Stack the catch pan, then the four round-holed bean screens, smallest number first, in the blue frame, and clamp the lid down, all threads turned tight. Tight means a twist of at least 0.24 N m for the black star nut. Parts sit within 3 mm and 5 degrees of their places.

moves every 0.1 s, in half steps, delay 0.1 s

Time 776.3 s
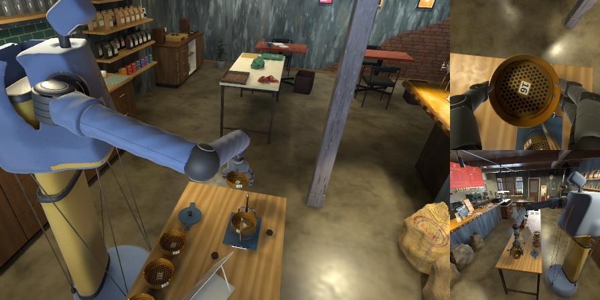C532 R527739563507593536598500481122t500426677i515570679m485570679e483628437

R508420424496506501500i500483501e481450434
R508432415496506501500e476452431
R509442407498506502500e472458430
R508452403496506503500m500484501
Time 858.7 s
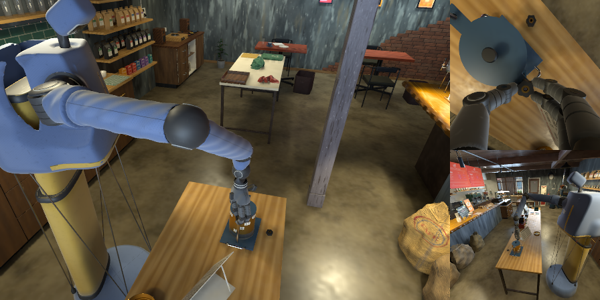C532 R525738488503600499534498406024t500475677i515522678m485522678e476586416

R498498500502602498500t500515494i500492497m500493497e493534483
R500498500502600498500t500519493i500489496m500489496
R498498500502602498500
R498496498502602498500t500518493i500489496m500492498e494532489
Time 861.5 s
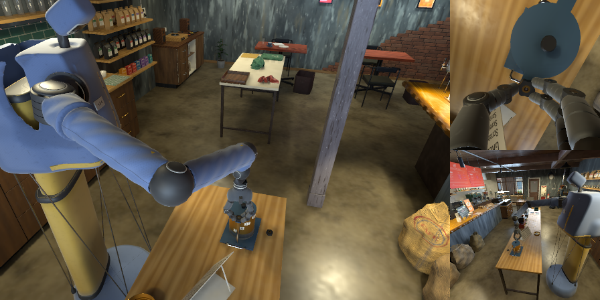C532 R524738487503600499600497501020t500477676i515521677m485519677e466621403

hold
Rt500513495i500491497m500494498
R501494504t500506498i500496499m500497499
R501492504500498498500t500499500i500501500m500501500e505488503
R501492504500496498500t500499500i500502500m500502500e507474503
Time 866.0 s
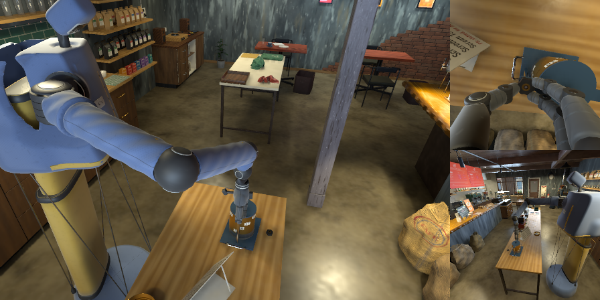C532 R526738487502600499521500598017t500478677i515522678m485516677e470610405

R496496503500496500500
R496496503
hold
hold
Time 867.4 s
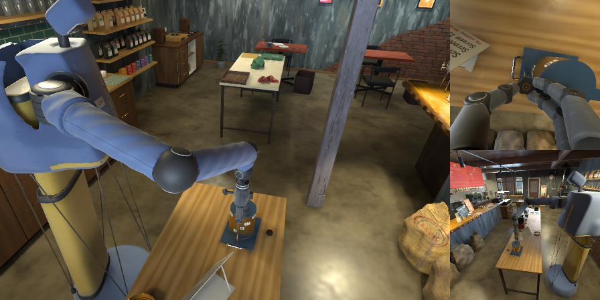C532 R526738487502600500520500598019t500478677i515523678m485516677e469611405

R496498501t500496500i500504500m500505500
Rt500490500i500509500m500512501
Rt500492500i500506500m500512501
hold
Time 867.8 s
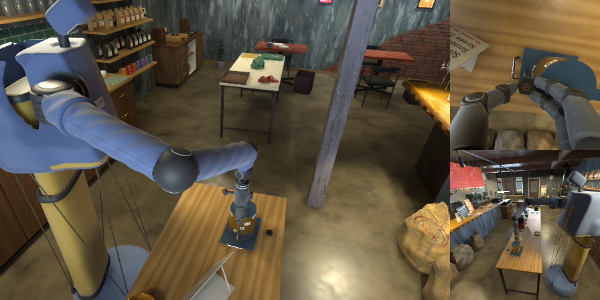C532 R526738487502600500520500598035t500470677i515530678m485524677e469611405

hold
R498494502500498500500m500502500
R498478502500482500500
R501458504500464500500m500501500
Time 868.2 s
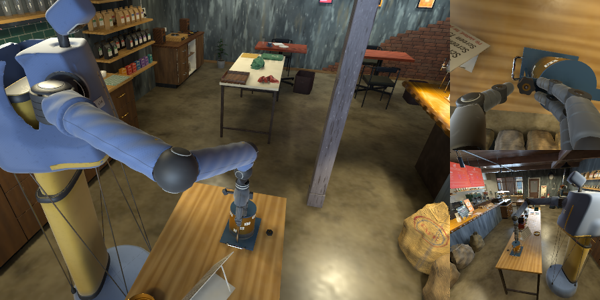C532 R526738487502600500519500598042t500467677i515532678m485530678e469611405

R507448507500444502500
R518450511499430504500e513460518
R527462514498422502500
R531474515500420500500
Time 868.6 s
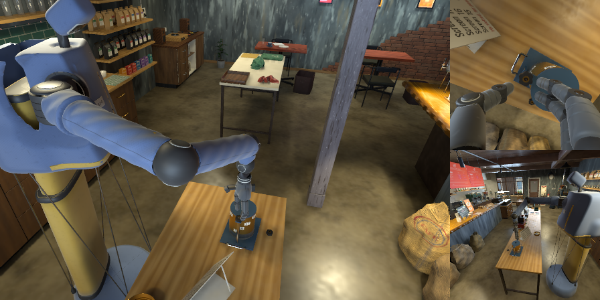C532 R529728488501600500474500597042t500467677i515532678m485531678e471602407

R533482517500420500500e519476531
R537492518500420500500
R542496521500420500500
R540500520500418500500e524488545
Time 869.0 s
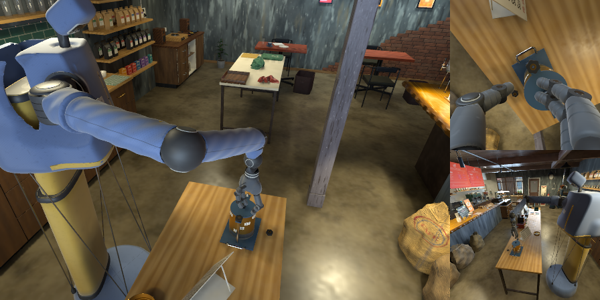C532 R537725491500600500424500565042t500467677i515532678m485531678e476597415

R544494521500418500500e524478547
R544496521500420500500e525480551
R544496523502420500500e522480549
R544496523502420498500
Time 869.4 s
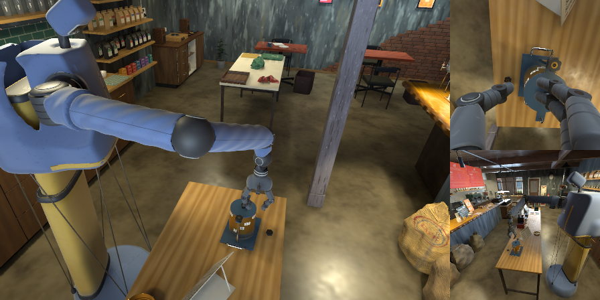C532 R546725495500600500402500517042t500467677i515532678m485531678e480593422

R544498521500420498500
R544496521500418498500
R542500521502418500500
R540504520502420500500e520488561
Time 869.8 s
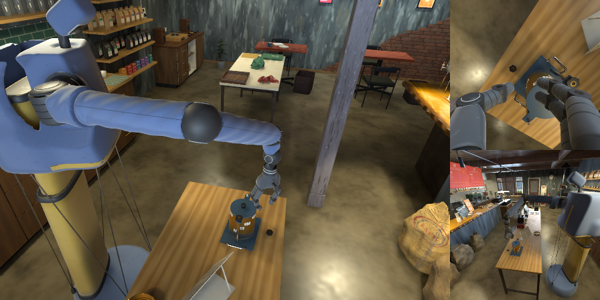C532 R557725500500600501413500451042t500467677i515532678m485531678e485588437

R536510518500420498500
R531520517500420498500
R522550512502422500500e515554540
R518578509502426500500e513600520
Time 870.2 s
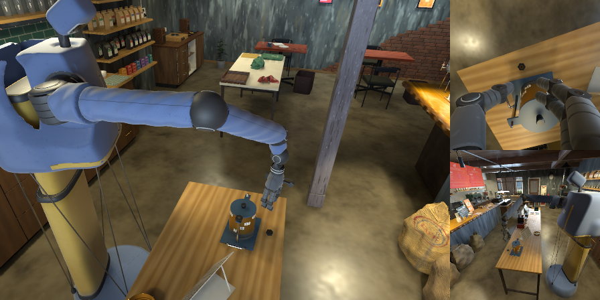C532 R565728503499600500449500414042t500467677i515532678m485531678e488586446

R507600503500438498500e507612517
R500604502500452498500
R494602503500474498500e503590528
R494596503e495596519
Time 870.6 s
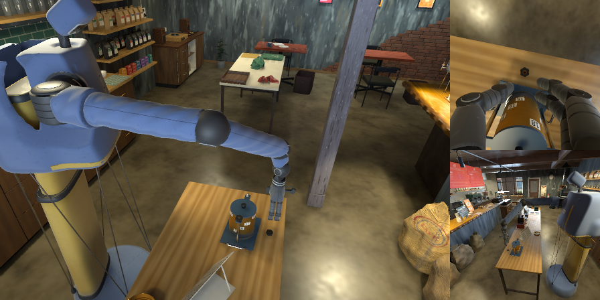C532 R568748504498600500494500400042t500467677i515532678m485531678e490605451

R492584499
R494564499
R496538501
R496520501
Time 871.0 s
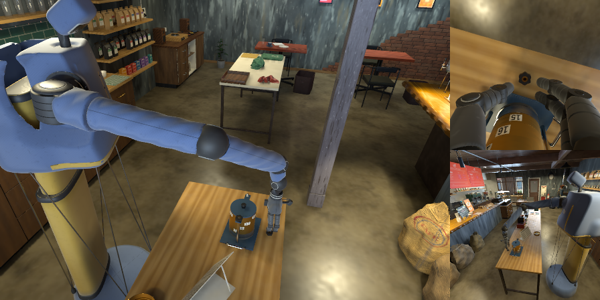C532 R567766504499600500497500400042t500467677i515532678m485531678e490620455

hold
R496500501
hold
hold
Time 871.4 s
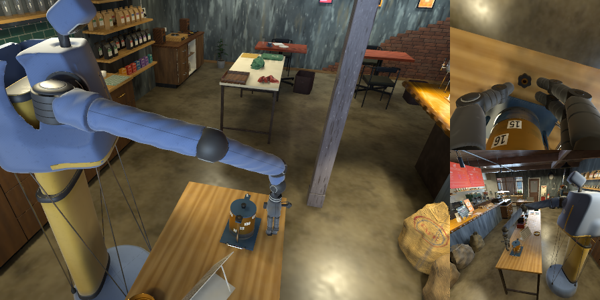C532 R567769504500600500497500400042t500467677i515532678m485531678e489622456

R499510504
R501524506
R501536504
R501536504
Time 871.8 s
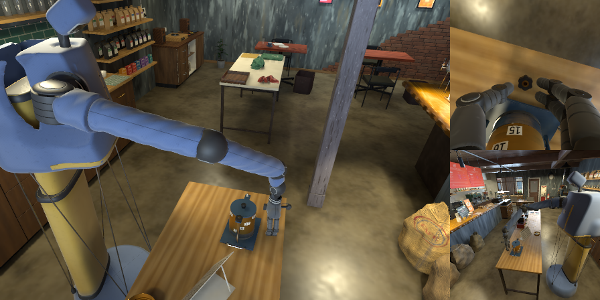C532 R568773504499600500497500400042t500467677i515532678m485531678e489624458

R497530505
R496518503
hold
hold
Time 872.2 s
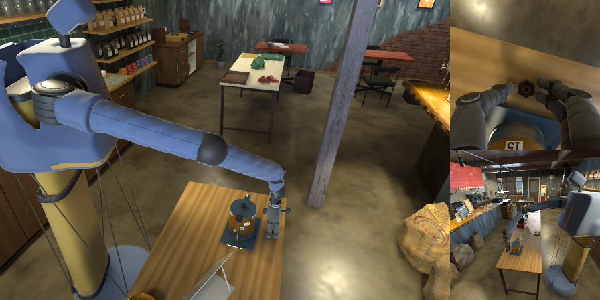C532 R568779504499600500497500400042t500467677i515532678m485531678e489630461

R498500500
hold
Rt500509500i500492500m500492500
Rt500504499i500497500m500498500
Rt500513496i500491498m500491498
